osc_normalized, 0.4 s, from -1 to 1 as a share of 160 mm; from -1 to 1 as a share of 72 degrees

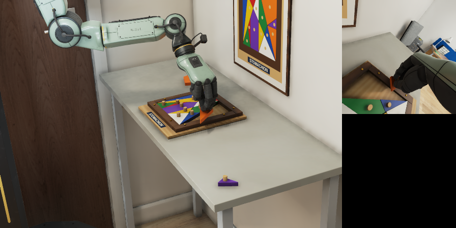R 516 -314 78, 0 -2 -100, 3 -100 2, 1, tips 20 47 148, 31 68 150, 8 67 150, -14 51 67. Base. Camera -303 -1739 834, 40 81 -43, 88 -47 -6

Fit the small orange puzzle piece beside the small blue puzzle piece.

[0.006, 0.148, -0.010, -0.007, -0.001, -0.414, 1.00, 0.000, 0.000, 0.000, 0.000, 0.000, 0.000, 0.000, 0.000, 0.000, 0.000, 0.000, 0.000, 0.000, 0.000, 0.000]
